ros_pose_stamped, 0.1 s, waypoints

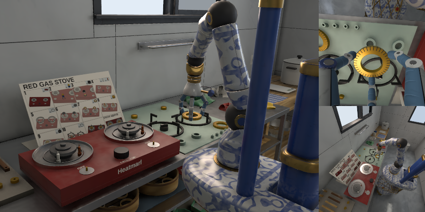R 379 -139 113, 0 -1 -100, 45 89 -1, 82, tips 0 -49 147, 43 24 147, -42 24 147. Base. Camera -426 914 576, 66 -69 -31, -71 -70 4
pose: {position: {x: 0.3785, y: -0.1388, z: 0.1130}, orientation: {x: -0.229, y: -0.973, z: 0.004, w: 0.001}}
gripper: {position: 0.0817}
thumb: {thumb_x: 0.0000, thumb_y: -0.0491, thumb_z: 0.1467}
index: {index_x: 0.0430, index_y: 0.0243, index_z: 0.1466}
middle: {middle_x: -0.0418, middle_y: 0.0240, middle_z: 0.1466}
base: {forward: 0.0000, left: 0.0000, turn_left: 0.000}

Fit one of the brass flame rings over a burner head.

pose: {position: {x: 0.3950, y: -0.0403, z: 0.1271}, orientation: {x: -0.199, y: -0.980, z: -0.002, w: 0.001}}
gripper: {position: 0.0674}
thumb: {thumb_x: 0.0000, thumb_y: -0.0386, thumb_z: 0.1456}
index: {index_x: 0.0281, index_y: 0.0157, index_z: 0.1446}
middle: {middle_x: -0.0272, middle_y: 0.0161, middle_z: 0.1445}
base: {forward: 0.0001, left: 0.0008, turn_left: 0.000}
